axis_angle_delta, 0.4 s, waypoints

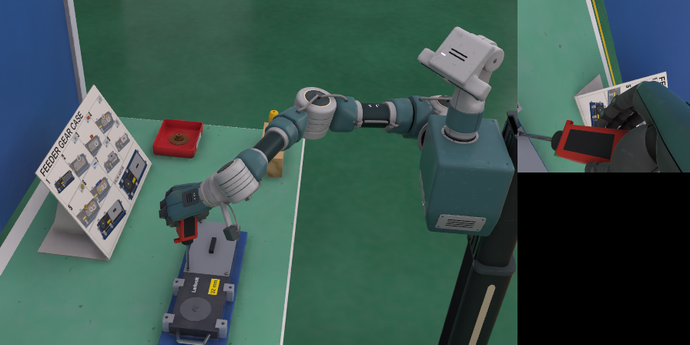R 650 162 223, 13 -52 -84, 96 26 -2, 37, tips 11 14 124, 20 65 125, 4 68 124, -12 71 121, -27 70 109. Base. Camera 400 1291 1236, 6 -79 -60, -99 -10 3

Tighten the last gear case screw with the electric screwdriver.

position: -0.1 -0.2 0.4; rotation: -0.01 0.08 1.00 6.3; gripper: 2.1; thumb: 1.2 3.7 -1.0; index: -0.1 -1.3 -0.4; middle: 0.0 -0.7 -0.2; ring: 0.0 -0.3 0.0; little: 0.0 -0.3 0.0
base: 0.1 0.0 0.0
